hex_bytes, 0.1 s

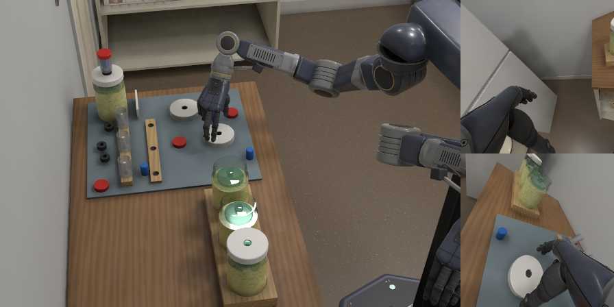R -38 1241 1483, 0 100 0, -38 0 -93, 96, tips 15 -12 123, 24 105 124, 6 106 125, -10 40 66, -22 39 60. L 420 1074 813, 0 100 0, 61 0 79, 96, tips 15 12 123, 21 -106 124, 4 -106 125, -13 -107 122, -28 -104 102. Base. Camera 2158, 0 67 74, 100 0 0

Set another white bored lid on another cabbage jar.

800800800800800800000800800800800800800800800800800800800800800800800800800800800800000800800800800800800800800800800800800800800800800800800
